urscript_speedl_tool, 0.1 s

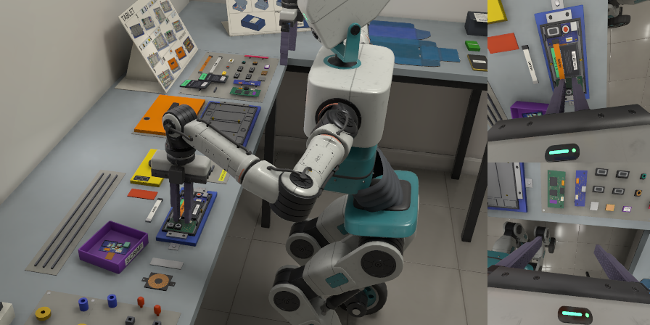R 163 763 1887, 0 100 0, 26 0 96, 128. L -133 869 1120, -2 100 0, 98 2 -20, 16. Base. Camera 1726, 1 54 84, 100 -2 0

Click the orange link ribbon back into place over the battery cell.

speedl(in_tool([0.000, 0.000, 0.000, 0.00, 0.00, 0.00]), a=5) # right
rq_move(0) # right
speedl(in_tool([-0.006, -0.008, -0.080, 0.00, 0.00, 0.00]), a=5) # left
rq_move(222) # left
set_base([0.000, 0.000, 0.00])
